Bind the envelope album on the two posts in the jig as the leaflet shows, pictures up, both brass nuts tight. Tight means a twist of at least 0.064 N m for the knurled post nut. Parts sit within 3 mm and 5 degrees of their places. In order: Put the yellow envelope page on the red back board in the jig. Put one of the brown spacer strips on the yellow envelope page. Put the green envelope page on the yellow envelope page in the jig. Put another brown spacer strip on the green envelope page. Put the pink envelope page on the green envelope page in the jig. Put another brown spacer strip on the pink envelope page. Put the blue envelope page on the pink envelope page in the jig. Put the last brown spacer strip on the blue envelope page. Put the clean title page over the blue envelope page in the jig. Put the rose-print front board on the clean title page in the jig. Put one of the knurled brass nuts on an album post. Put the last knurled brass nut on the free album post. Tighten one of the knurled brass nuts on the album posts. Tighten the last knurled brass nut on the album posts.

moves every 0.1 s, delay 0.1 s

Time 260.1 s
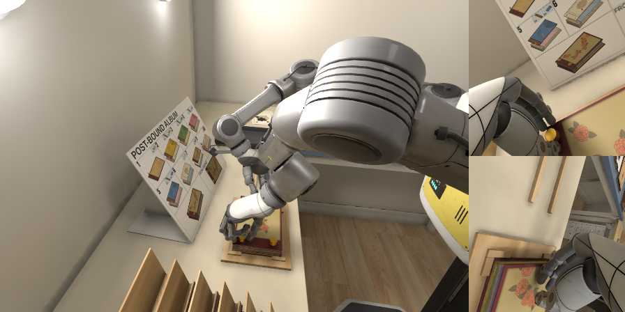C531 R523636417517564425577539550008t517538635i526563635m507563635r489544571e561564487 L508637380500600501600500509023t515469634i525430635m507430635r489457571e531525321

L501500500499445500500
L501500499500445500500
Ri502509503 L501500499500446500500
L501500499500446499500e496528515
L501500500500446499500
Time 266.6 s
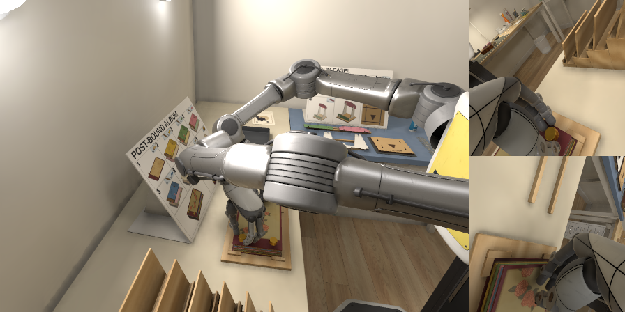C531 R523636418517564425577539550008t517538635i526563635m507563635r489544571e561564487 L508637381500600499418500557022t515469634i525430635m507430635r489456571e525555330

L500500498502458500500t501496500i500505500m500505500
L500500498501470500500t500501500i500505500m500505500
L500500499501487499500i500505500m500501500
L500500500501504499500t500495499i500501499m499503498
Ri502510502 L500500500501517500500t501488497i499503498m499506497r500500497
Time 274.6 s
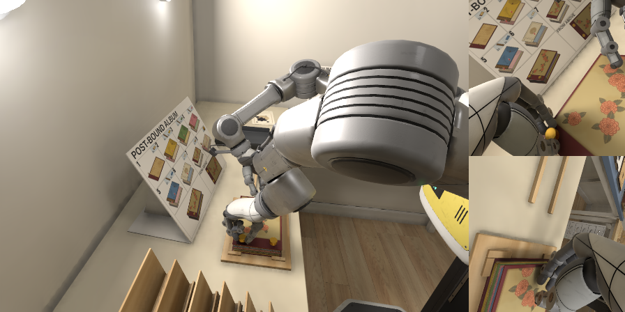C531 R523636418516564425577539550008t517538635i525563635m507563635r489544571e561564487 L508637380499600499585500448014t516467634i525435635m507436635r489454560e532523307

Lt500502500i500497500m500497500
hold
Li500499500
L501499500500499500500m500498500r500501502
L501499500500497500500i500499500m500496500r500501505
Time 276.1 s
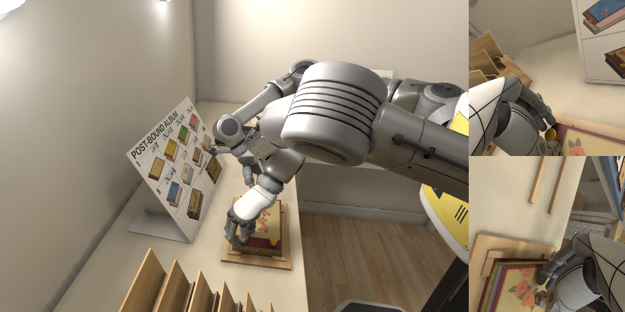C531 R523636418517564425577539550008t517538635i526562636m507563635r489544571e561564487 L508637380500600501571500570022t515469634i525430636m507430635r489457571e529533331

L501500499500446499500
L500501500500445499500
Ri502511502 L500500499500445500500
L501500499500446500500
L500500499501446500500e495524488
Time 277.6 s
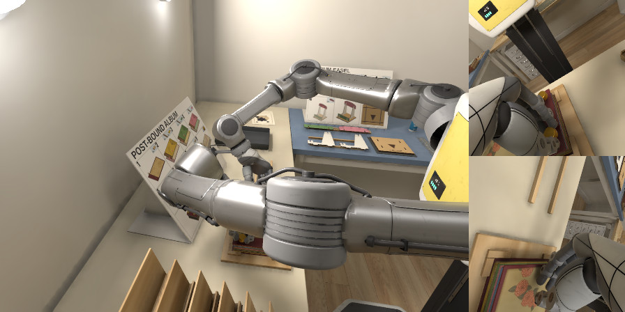C531 R523636418517564425577539550008t517538635i526563635m507563635r489544571e561564487 L508637380500600500400500503012t516463634i526436635m506435635r489457570e523560317

L501499500500546501500t501487496i498507498m500508497r500500497
L501499500500551501500t501485495i498508497m500508496r500500497
L501499500499553500500t501484494m500509496r500500497
L501499500499553500500t501484494r500499497
L501499499499553501500t501484494r500499497e507476517
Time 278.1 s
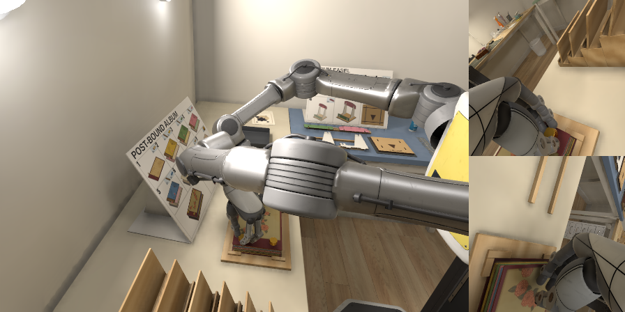C531 R523636418517564425577539550008t517538635i526562636m507563635r489544571e561564487 L508637380500600501435500576011t516463634i526437635m507435635r489457565e525554332

L501499499499554501500t501484495r500499497
L500498499499554501500t501483495r500499498
L500498499500553500500t501483495r500499498
L500498499500553500500t501483495r500499499
L500498499500552501500t501483495r500498499
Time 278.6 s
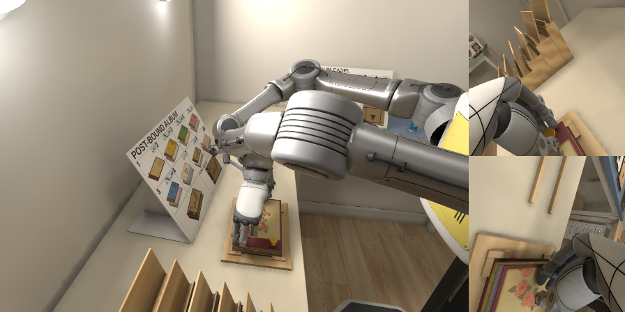C531 R523636418517564425577539550008t517538635i526562635m507563635r489544571e561564487 L508637380500600500521500598011t516464634i526438635m507436635r489455561e528541335

L500498499500552501500t501483494i499506498e503476482
L500498499500552500500t501482494
L500499498500552500500t501482494
L500498498501552500500t501482494
L500498499501552500500t501482494e502488461
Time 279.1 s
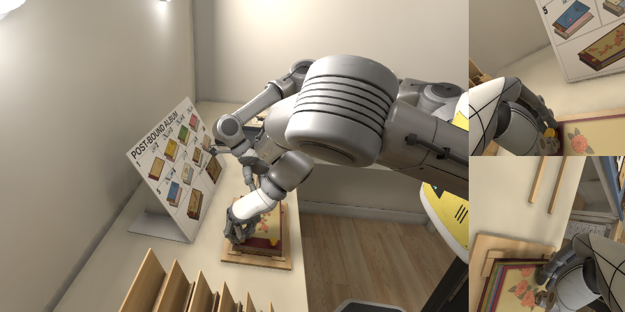C531 R523636418517564425577539550008t517538635i526562636m507563635r489544571e561564487 L508637380500600499597500525011t516464634i526438635m507436635r489453560e530528323

L499499499501545500500t501482494
L499498499501534500500t501484495m499507497
L499498499501522500500t500493498i499502499m500503499
Ri503511502 L499498499501512500500t500501500i500499500m501500500
L499499499501505500500m500499500
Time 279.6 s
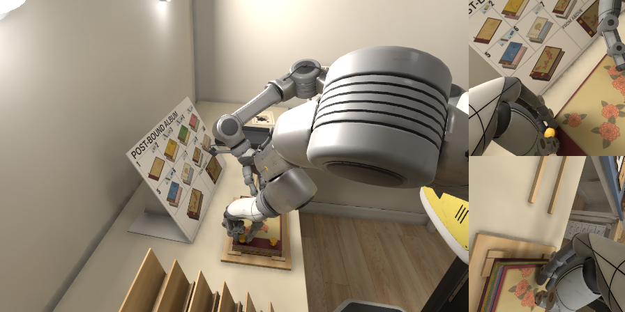C531 R523636418517564425577539550008t517538635i526563636m507563635r489544571e561564487 L509637380500600499588500452011t516464634i526438635m507436635r489453560e531524308

L499499499
Lt500500499i500499500m500499500
Lt500501500i500498500m500498500
Lt500503500i500494500m500496500r500501502
Lm500496500r500502505
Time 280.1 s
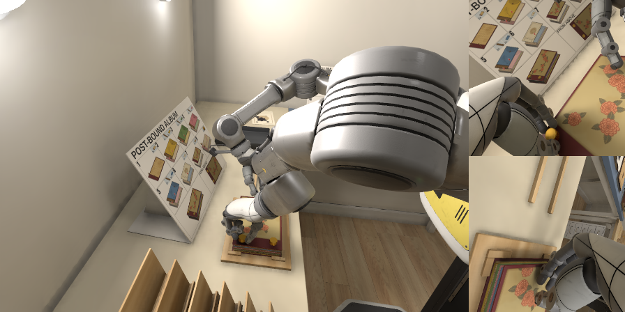C531 R523636417517564425577539550008t517538635i526563635m507563635r489544571e561564487 L508637380500600500585500448016t516468634i526436635m507434635r489453560e531524306

Lm500497500r500501506
Ri502510503 L501500499500498500500r500501506
L501500499500496500500t500499500r500501505
L501499500500491500500r500502504
L501499500500483500500r500501503e498503513
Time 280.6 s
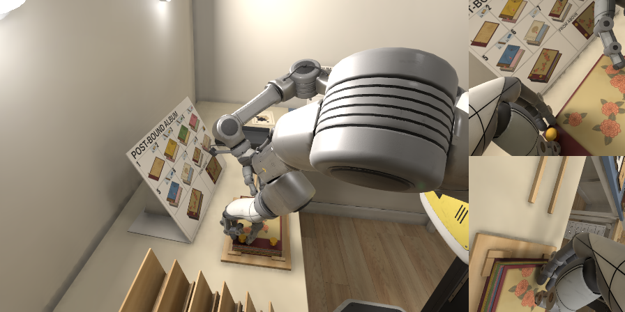C531 R523636418517564425577539550008t517538635i526563635m507563635r489544571e561564487 L508637380500600500586500450023t515470635i526430635m507430635r489455567e531524306

L501500500500470500500
L501500500500456500500r500500501e497509535
L501500500500448500500
L501499500499446500500
L501500500499445500500
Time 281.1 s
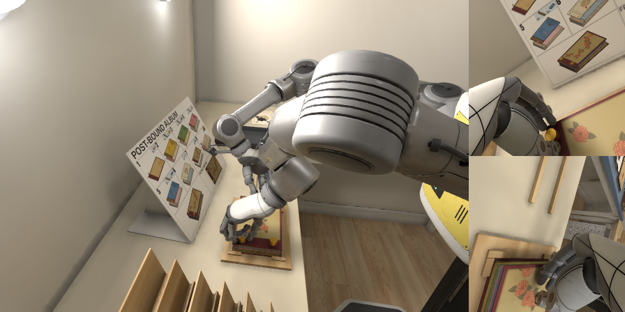C531 R523636418517564425577539550008t517538635i525563636m507563635r489544571e561564487 L508637380500600501599500513022t515469635i526430635m507430635r489456571e530527319

Ri503511503 L501500500499445500500
L501500499499446500500
L501500499499446500500
Ri503511502 L500500499500445500500e497528515
L500500499500445499500
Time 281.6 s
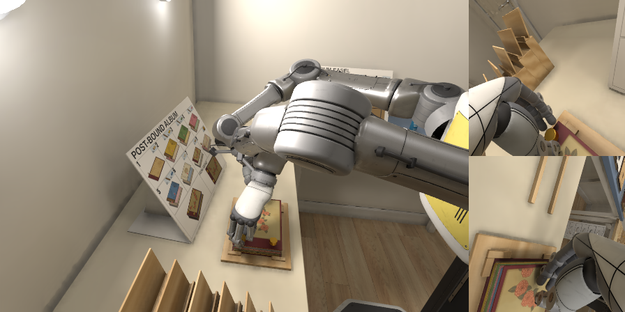C531 R523636418516564425577539550008t517538635i525562636m507563635r489544571e561564487 L508637380499600500539500592022t515469635i526430635m507430635r489456571e528540334

L500501499500446499500
L501501499500446500500
L501500499501446500500
L500500499501445500500t500498500
L500500498501445500500t501495500i499503500m500504500
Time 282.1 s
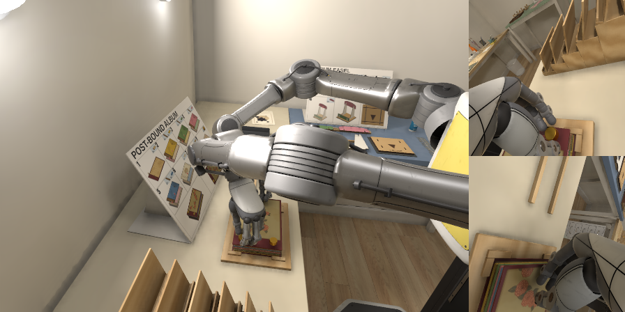C531 R523636418517564425577539550008t517538635i526562635m507563635r489544571e561564487 L508637381500600500441500581022t515469635i526430635m507430635r489456571e526554333

Re497503498 L500500498501446500500t501494500i499504500m500505500e494515468
L500500498501452499500t501494500i500504500m500505500
L500500498501462499500t501497500i500504500m500505500
Ri503511502 L501500499501477500500i500499500m500501500
L501500499501494500500t501491497i499502499m499503498r500500499
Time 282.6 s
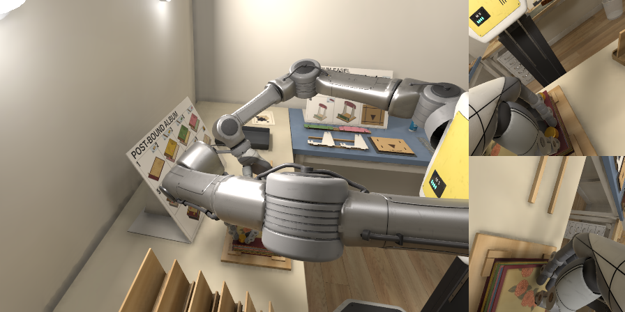C531 R523636418517564425577539550008t517538635i526563635m507563635r489544571e561564487 L508637380500600499400500502014t516464635i526434635m507435636r489456571e523560317

L501500499501510500500t502484495i499505498m499506497r500500497
L501500499501521500500t501486495m500505497
L501499500500533500500t501487496m500505498r500500497
Ri503510503 L501499499500545500500t501485495i499506498m500505498r500500497
L501499499500552500500t501484494m500507497r500500497
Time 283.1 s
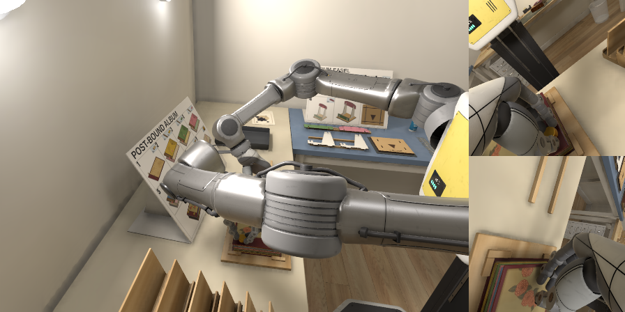C531 R523636417517564425577539550008t517538635i526563635m507563635r489544571e561564487 L508637380500600500403500525011t516463634i526435635m507435635r489456568e524560322

L501499499499553501500t501483494i499506498r500500497e507482530
L501499499499553501500t501483494r500499497
L501498498499554500500t501483494r500499497
L501498498499553500500t501483494r500499497
L500499498499553501500t501483494
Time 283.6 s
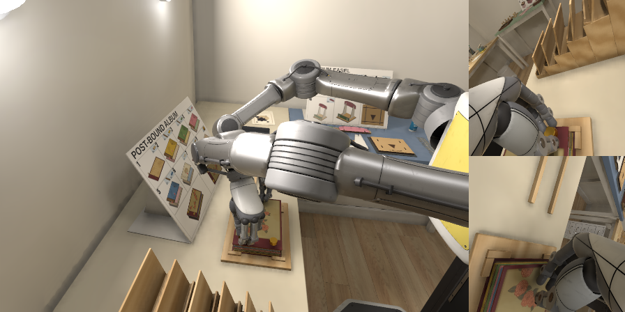C531 R523636418517564425577539550008t517538635i526562635m507563635r489544571e561564487 L508637381501600501469500595010t516462634i526436635m507436635r489455563e527550335

L500498498500553501500t501483494r500499498
L500498498500553501500t501483494e504473493
Ri502511503 L499498498500552501500t501483494r500498499
L499498498500553500500t501483494
L499498498500553500500t501483494
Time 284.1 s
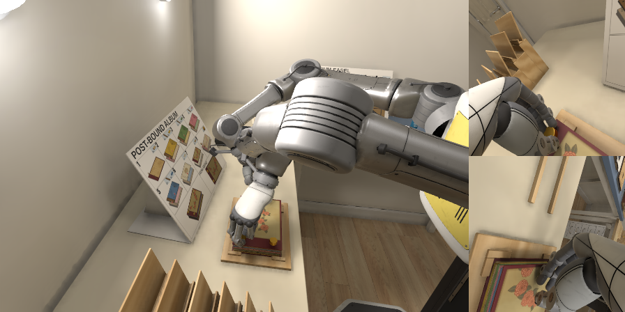C531 R523636418517564425577539550008t517538635i526563635m507563635r489544571e561564486 L509637381500600500556500583010t516463634i526436634m507436635r489454560e529536332

L499498498500553501500t501483494
L499498499500553501500t501482494e502484465
L499498499501552500500t501482494
L499498499501546500500t501482494i499504499
L499498499501536500500t501483495e503493473
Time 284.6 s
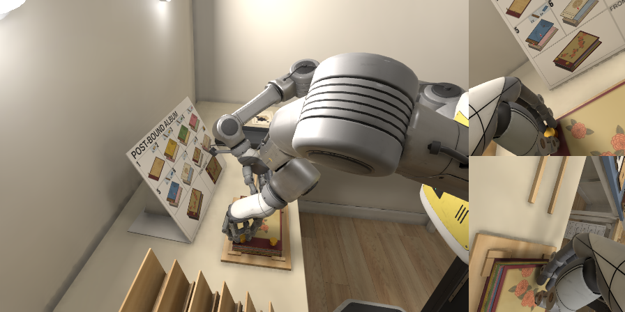C531 R523636418516564425577539550008t517538635i525563636m507563635r489544571e561564486 L509637380500600499599500487011t516463634i526437634m507436635r489453560e530527315

L499498499501524500500t500492498i499502499m500503499
Ri503511502 L499498499501513500500t500501500i500500499m500499500
L499498500501506500500i500500499
Li500499500m500499500
Lt500500499m500499500
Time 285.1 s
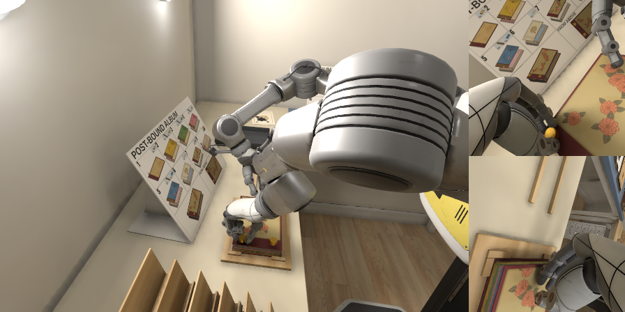C531 R523636418517564425577539550008t517538635i526563635m507563635r489544571e561564487 L508637380500600499586500448014t516466635i526436634m507435635r489453560e531524306

Lt500500499i500498500m500498500
Lt500502499i500497500m500496500
Lt500502500i500498500m500497500
L500500499500499500500i500500501
L500500499500497500500t500501500i500500501r500501502
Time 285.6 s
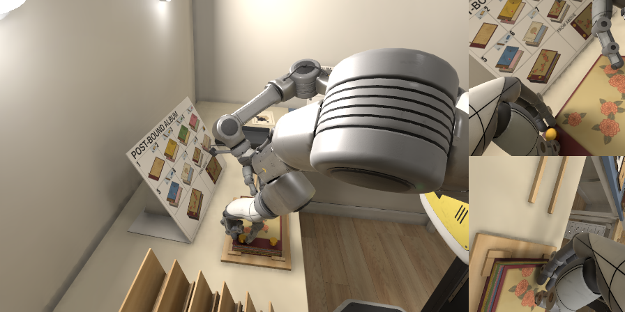C531 R523636418517564425577539550008t517538635i526563635m507563635r489544571e561564487 L508637380500600500586500449020t515468634i526433634m507431635r489453560e531524306

L501500500500491500500i500499500m500499500r500503506
Ri503510503 L501500500500483500500i500498500r500503507
L501499500500471500500i500498500r500502507
L501499500500457500500i500498501m500499501r500501505e496509532
L501500500500450500500r500500504
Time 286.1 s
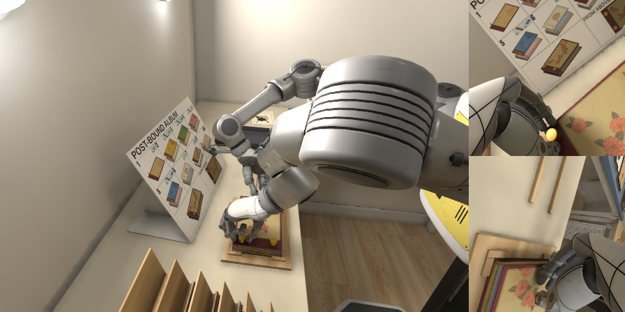C531 R523636418517564425577539550008t517538635i526563636m507563635r489544571e561564487 L508637380500600500598500482022t515469634i526431635m507430635r489456568e530526310

L501500500500448500500r500500502
L501500500499447500500e499517538
L501500500499447500500
L501500500499447500500
Ri502511502 L501500499499447500500
